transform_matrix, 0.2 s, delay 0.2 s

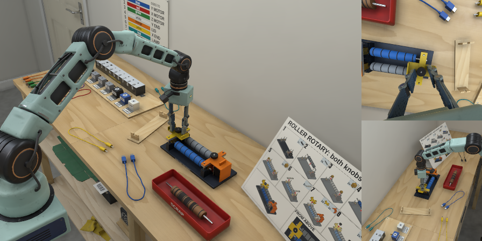R 649 126 98, 0 0 -100, -44 90 0, 37. Base. Camera -72 -739 888, 54 63 -56, 77 -64 2
matrix: -0.900 -0.435 0.005 0.649 -0.435 0.900 -0.001 0.126 -0.004 -0.003 -1.000 0.098; gripper: 0.037
base: 0.000 0.000 0.000

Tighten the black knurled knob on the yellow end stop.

matrix: -0.520 -0.854 0.005 0.649 -0.854 0.520 0.000 0.125 -0.003 -0.004 -1.000 0.097
